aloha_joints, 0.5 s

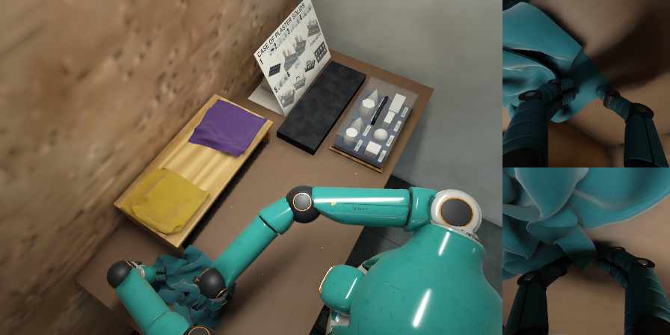R joints 98 0 -93 57 -85 70 -22, 422 161 17, 0 1 -100, 13 -99 -1, 34, tips 0 -27 146, 12 25 146, -12 25 146. L joints 88 31 -104 26 -52 64 51, 651 228 18, 9 -17 -98, 70 71 -6, 30, tips 0 23 144, 12 -24 147, -12 -24 146. Torso joints 479. Base. Camera 216 242 1121, 31 -41 -86, -83 -55 -4
[1.538, 0.541, -1.815, 0.457, -0.910, 1.111, 0.895, 0.24, 0.000, 0.023, 0.144, 0.012, -0.024, 0.147, -0.012, -0.024, 0.146, 1.709, 0.004, -1.629, 0.997, -1.476, 1.218, -0.379, 0.27, 0.000, -0.027, 0.146, 0.012, 0.025, 0.146, -0.012, 0.025, 0.146, 0.479, 0.000, 0.000, 0.000]

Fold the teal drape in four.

[1.534, 0.536, -1.813, 0.447, -0.909, 1.110, 0.888, 0.18, 0.000, 0.021, 0.146, 0.012, -0.019, 0.147, -0.012, -0.019, 0.146, 1.707, 0.003, -1.629, 0.989, -1.477, 1.215, -0.387, 0.19, 0.000, -0.022, 0.146, 0.012, 0.020, 0.147, -0.012, 0.020, 0.147, 0.478, 0.000, 0.000, 0.000]
